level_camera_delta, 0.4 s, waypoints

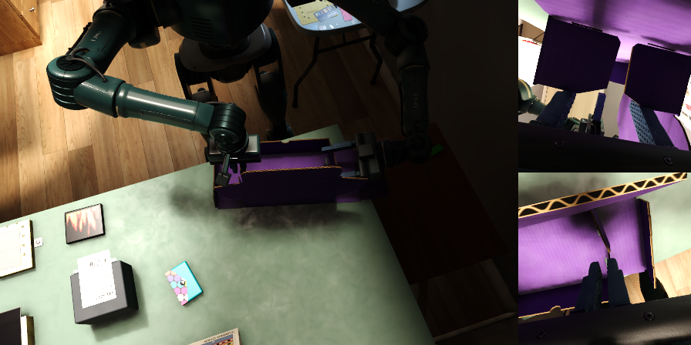R -95 837 369, 0 100 0, -100 0 -3, 9. L 123 885 394, -95 30 -3, 4 2 -100, 65. Base. Camera 1259, -5 92 39, 100 6 0

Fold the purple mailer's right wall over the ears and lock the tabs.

R414513496501500500492 L500510499502500499501 B500500500
